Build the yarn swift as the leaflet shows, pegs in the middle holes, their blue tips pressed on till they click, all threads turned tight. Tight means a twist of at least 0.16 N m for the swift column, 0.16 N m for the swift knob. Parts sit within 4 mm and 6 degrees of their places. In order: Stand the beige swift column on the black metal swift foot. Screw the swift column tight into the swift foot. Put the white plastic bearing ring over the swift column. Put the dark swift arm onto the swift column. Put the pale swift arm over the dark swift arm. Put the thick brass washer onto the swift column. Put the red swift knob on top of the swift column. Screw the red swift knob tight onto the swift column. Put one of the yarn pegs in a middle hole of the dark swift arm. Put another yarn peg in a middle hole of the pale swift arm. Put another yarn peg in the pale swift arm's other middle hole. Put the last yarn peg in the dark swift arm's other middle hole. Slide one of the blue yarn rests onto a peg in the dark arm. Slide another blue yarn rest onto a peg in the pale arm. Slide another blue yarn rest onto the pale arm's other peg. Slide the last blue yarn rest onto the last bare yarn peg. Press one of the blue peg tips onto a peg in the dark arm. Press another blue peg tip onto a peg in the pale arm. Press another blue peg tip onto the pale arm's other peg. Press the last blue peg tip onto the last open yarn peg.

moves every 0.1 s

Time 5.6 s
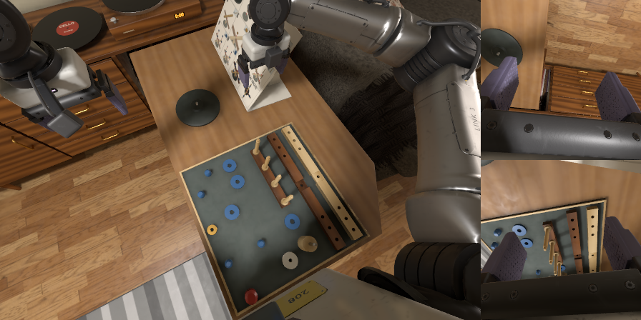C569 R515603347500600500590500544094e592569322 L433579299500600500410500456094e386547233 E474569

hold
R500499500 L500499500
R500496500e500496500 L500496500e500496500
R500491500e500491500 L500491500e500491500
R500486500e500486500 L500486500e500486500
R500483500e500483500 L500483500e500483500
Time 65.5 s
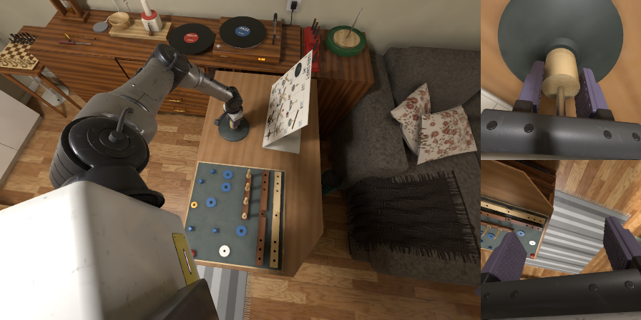C568 R615604222500600500542500409094e588569145 L491715393500600500451500587039e447606366 E566568

L500500500500556500500
L500500500500556500500
L500500500500556500500
L500500500500556500500e503499501
L500500500500555500500
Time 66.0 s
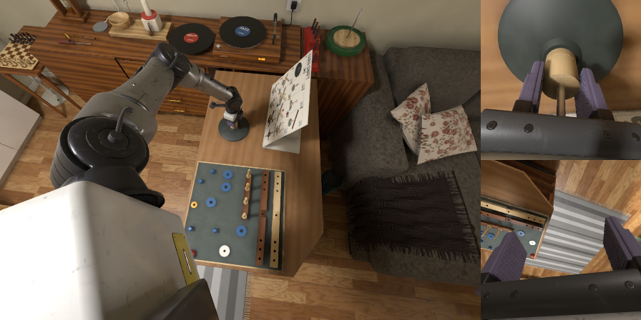C568 R615604222500600500542500409094e588569145 L491715393500600500551500586039e447605366 E566568

L500500500500555500500
L500500500500556500500
L500500500500556500500
L500500500500556500500
L500500500500553500500e502499501
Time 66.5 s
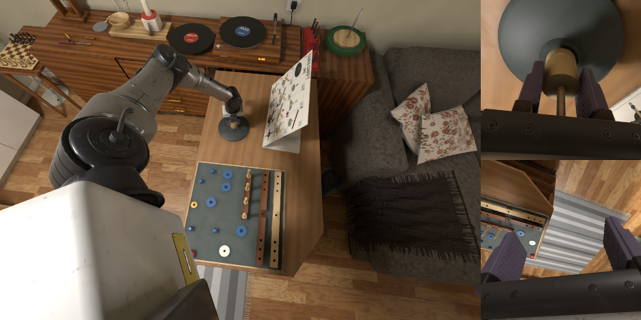C568 R615604222500600500542500409094e588569145 L491715393500600500600500501039e446606366 E566568

L500500500500534500500
hold
L500500499500503500500
hold
L500500500500501500513
hold
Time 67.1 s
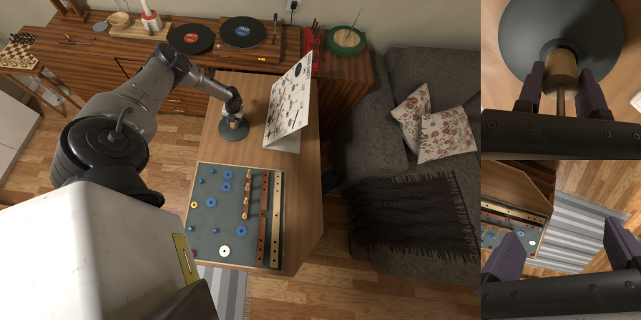C568 R615604222500600500542500409094e588569145 L491715393500600500598500482039e447605366 E566568

hold
hold
hold
hold
L500495499
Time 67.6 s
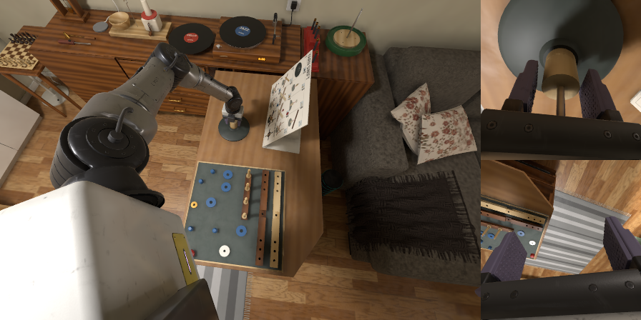C568 R615604222500600500542500409094e588569145 L491715393500600500598500481052e447605366 E566568

L500489498
L499484493
L499481483
L499483468
L498488456500499500506
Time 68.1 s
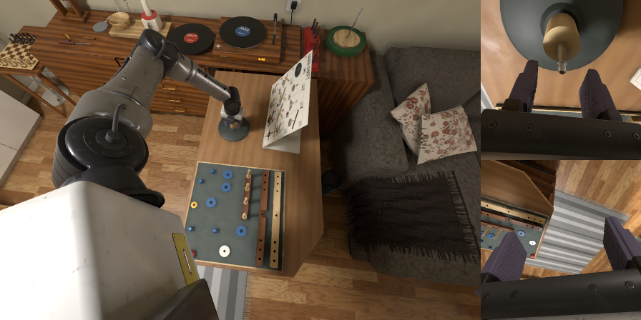C568 R615604222500600500542500409094e588569145 L490706383500600500598500481052e441598368 E566568

L497495446
L496501440
L497504436499499500500
L497504436
L497504437500499500500
